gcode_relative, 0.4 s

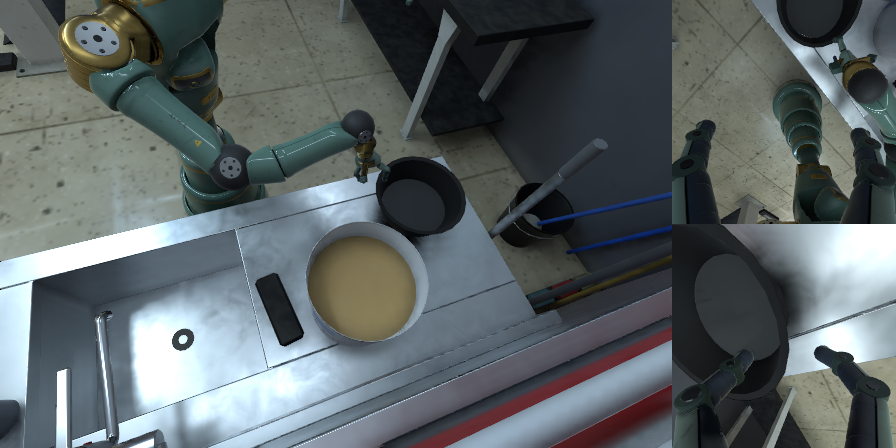R 517 16 918, 35 12 -93, -88 -31 -37, 39, tips 0 -25 97, 0 25 97. L 467 156 1270, 0 0 -100, 0 -100 0, 83, tips 0 50 96, 0 -49 97. Camera 578 -457 1558, -12 45 -89, 90 43 9

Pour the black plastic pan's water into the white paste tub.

T1 G91 G1 X4.6 Y7.9 Z-0.5 A0.0 B-0.4 C0.5 S39.9
T2 G91 G1 X-0.2 Y0.4 Z0.1
